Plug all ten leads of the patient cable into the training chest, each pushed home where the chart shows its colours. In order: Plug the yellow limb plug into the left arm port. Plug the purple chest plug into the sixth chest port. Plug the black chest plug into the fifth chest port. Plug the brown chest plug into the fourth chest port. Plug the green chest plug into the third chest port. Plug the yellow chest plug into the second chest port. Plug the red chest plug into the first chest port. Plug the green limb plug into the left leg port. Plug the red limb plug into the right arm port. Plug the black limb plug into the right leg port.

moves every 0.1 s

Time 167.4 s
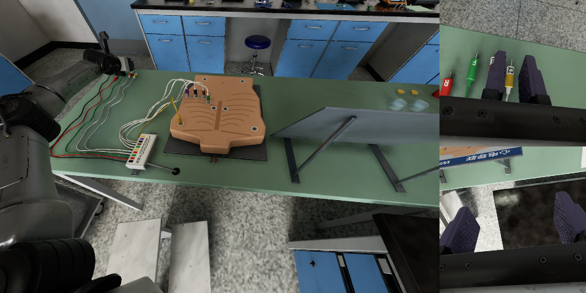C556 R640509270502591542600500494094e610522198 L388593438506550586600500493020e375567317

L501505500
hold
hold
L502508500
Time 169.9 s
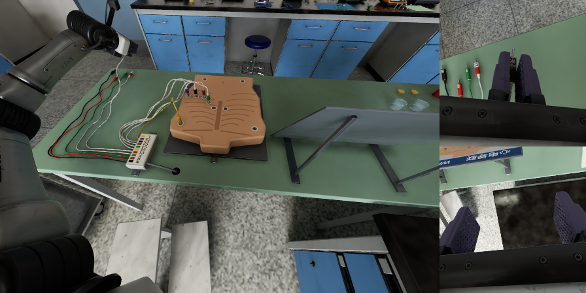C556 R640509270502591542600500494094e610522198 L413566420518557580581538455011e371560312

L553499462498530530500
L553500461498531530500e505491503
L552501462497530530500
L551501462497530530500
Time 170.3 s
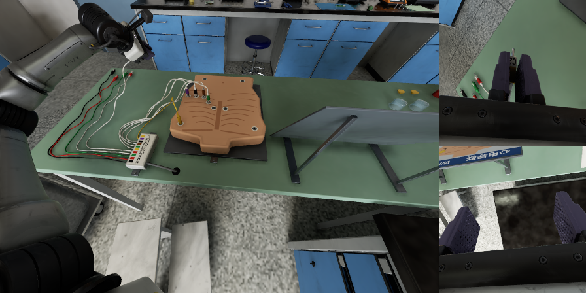C556 R640509270502591542600500494094e610522198 L433565405523568570534561429011e372557313

L552501462497531530500
L552501462497531530500
L552501462498530530500e527479515
L551501461498530530500
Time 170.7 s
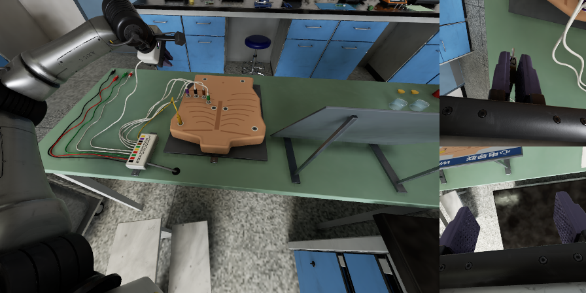C556 R640509270502591542600500494094e610522198 L454565389518579558475561425011e381551318

L550500462498530530500
L549500462497530530500
L550499462497530530500
L549501463498529530500e548474512
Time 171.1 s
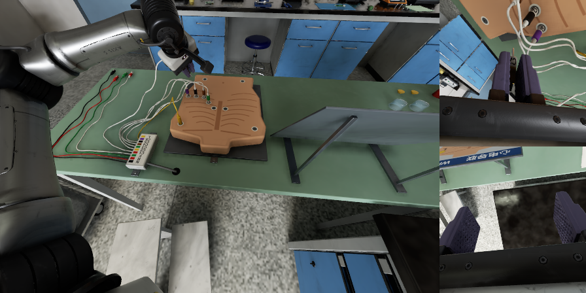C556 R640509270502591542600500494094e610522198 L475565373506586551424537446011e396542324

L547510464498528529500e549477510
L543520467498526527500e547483508
L531533476498519519500
L518540487499511511500
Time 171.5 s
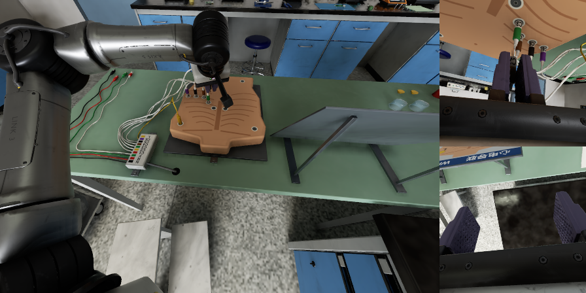C556 R640509270502591542600500494094e610522198 L492573360491587549403503477011e414535328

L506536495500505504500
L501525498
L500512500
hold
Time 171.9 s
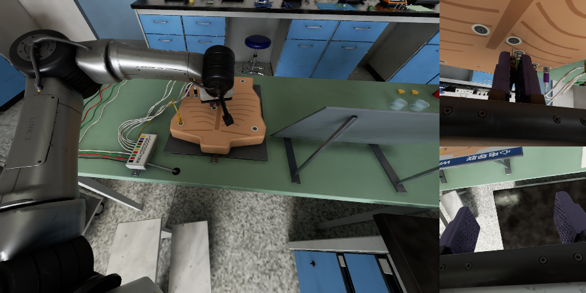C556 R640509270502591542600500494094e610522198 L493584359490586550402500481011e417539330

hold
hold
L499502500
L499504500
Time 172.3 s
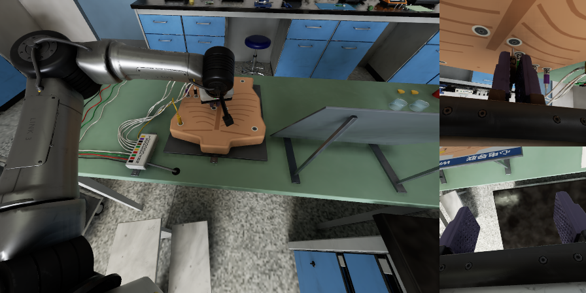C556 R640509270502591542600500494094e610522198 L493584359490586550402500481011e416539330

L500506500
L500507500
L500509499
L500509499
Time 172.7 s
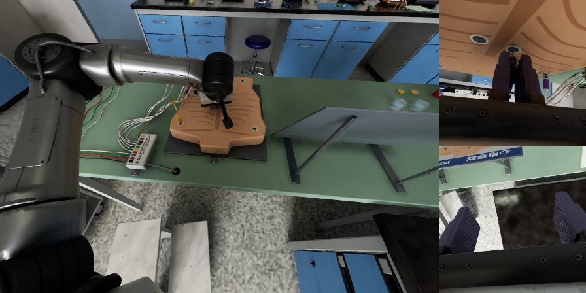C556 R640509270502591542600500494094e610522198 L493587359490586550402500481011e416541330

L500510499
L500512499499500500500
L500512499
L500513499
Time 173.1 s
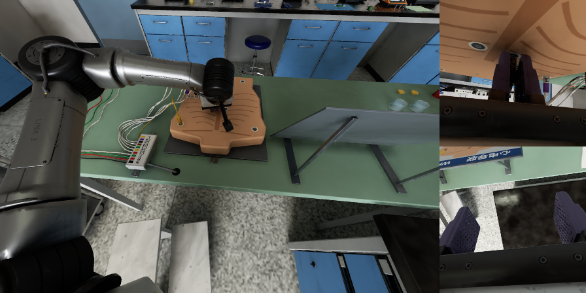C556 R640509270502591542600500494094e610522197 L493590359490586550402500481011e417542330

hold
hold
L500505499498500500510
L500502499498500500509
L500501499
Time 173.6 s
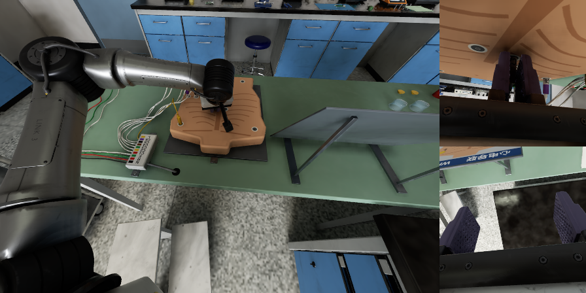C556 R640509270502591542600500494094e610522197 L493590359490586550402500481015e417542331

L500497499
L500483497
L500467495
L498450494500498498500e496477491
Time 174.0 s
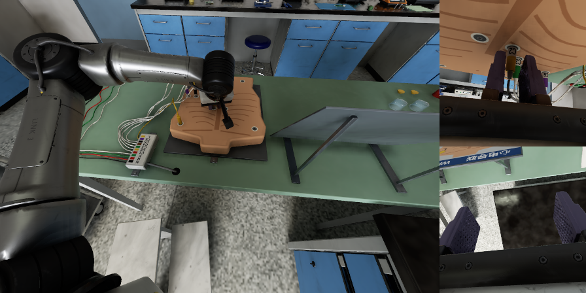C556 R640509270502591542600500494094e610522198 L493583357490586549402500481020e416540330

L492443497500494494500e489476489
L475454512501485485500
L458474529502477477500
L447492539502472472500
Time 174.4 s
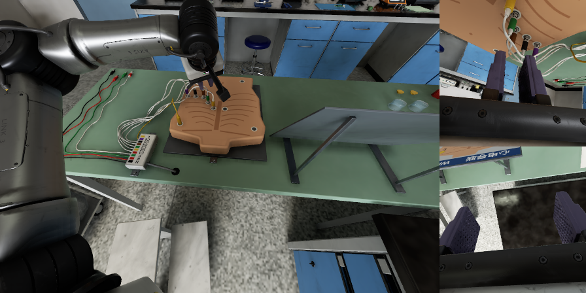C556 R640509270502591542600500494094e610523197 L484566362498587549409519463020e405536326

L445499542502471471500
L446502543501470470500
L447501543502470470500e457524483
L446501543502470470500e462522482
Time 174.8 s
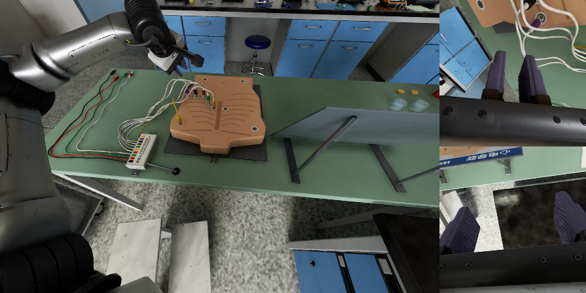C556 R640509270502591542600500494094e610522198 L462565379513584553447551432020e385547320

L446501542502471471500e468520483
L445501543502471471500
L445501543502471471500
L446501543502471471500
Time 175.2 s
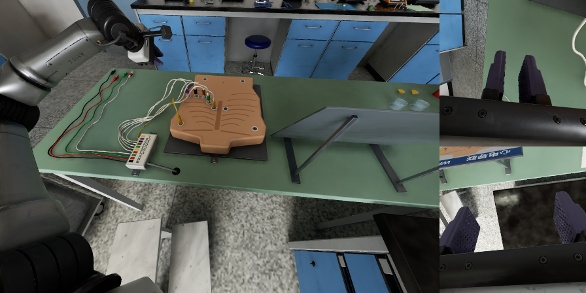C556 R640509270502591542600500494094e610522198 L440566397522575562503563423020e374555314

L445500543502471471500
L445500544502471471500
L445500544502471471500
L445500544502470471500
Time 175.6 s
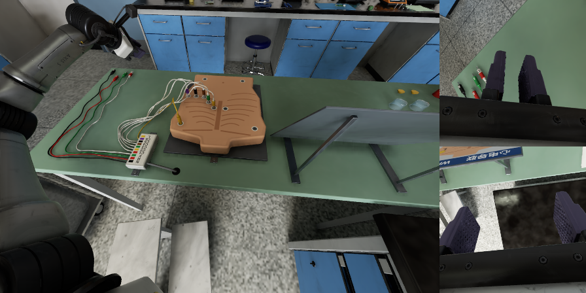C556 R640509270502591542600500494094e610522198 L417566415523564573558551437020e370560312

L444501543503470471500e505498504
L445505542503471471500
L446511541502472472500
L453528536501475476500
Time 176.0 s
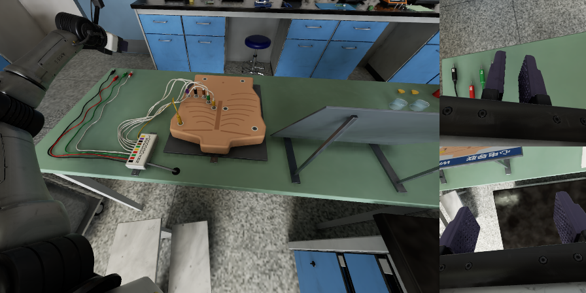C556 R640509270502591542600500494094e610522198 L393568432515554583593520470020e374559315

L462541530502480480500
L476550519502487488500
L488550509501493494500
L497541503
